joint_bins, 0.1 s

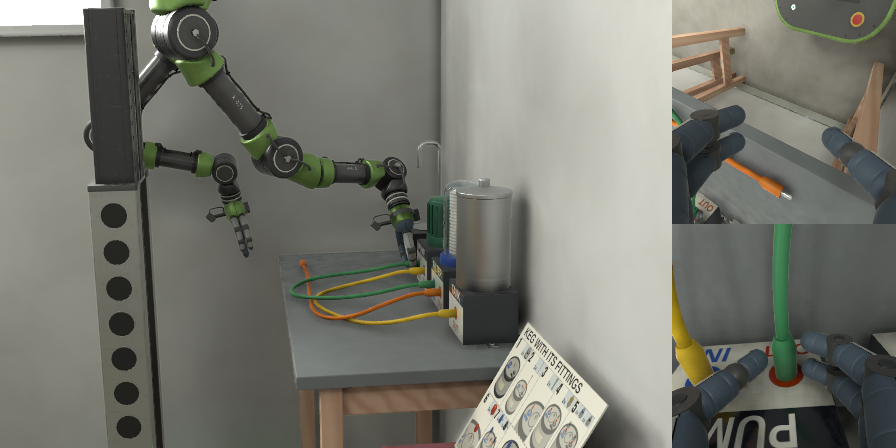R joints -27 31 52 -40 -93 -59, 629 -34 921, 20 1 -98, -3 100 0, 25, tips 0 -21 145, 12 21 147, -12 21 146. L joints 4 -51 128 -14 -68 -80, 191 190 916, 24 -44 -86, -4 88 -46, 59, tips 0 38 145, 12 -37 147, -12 -38 146. Torso joints 777. Base. Camera 250 -2349 1519, 8 98 -21, 100 -8 -2

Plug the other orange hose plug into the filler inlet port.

126 122 143 127 124 120 60 128 128 128 128 128 128 128 128 128 128 128 128 128 128 128 120 128 128 128 128 128 128 128 128 128 128 128 128 128
